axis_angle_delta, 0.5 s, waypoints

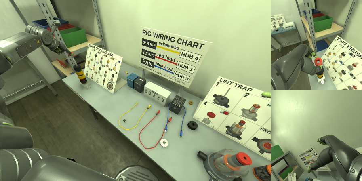R 411 -296 438, 46 89 0, 82 -42 39, 96, tips 15 -12 123, 21 106 124, 4 106 125, -13 107 122, -28 104 102. L 582 657 306, 46 -22 -86, -44 -90 0, 16, tips 15 -25 124, 15 -68 125, 7 -45 63, -10 -43 56, -22 -42 51. Base. Head 17 46. Camera 69 26 632, 67 21 -72, 30 -95 0

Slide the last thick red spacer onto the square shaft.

right position: 0.0 0.0 0.0; rotation: 0.32 -0.95 -0.01 0.1; thumb: 0.0 0.0 0.0
left position: -0.1 0.0 -4.0; rotation: -0.73 -0.09 -0.67 0.7; gripper: 0.1; thumb: 0.0 -1.1 -0.2; index: 0.2 1.1 -0.3; middle: 0.0 0.0 0.0; ring: 0.0 0.0 0.0; little: 0.0 0.0 0.0
base: 0.0 0.0 0.0
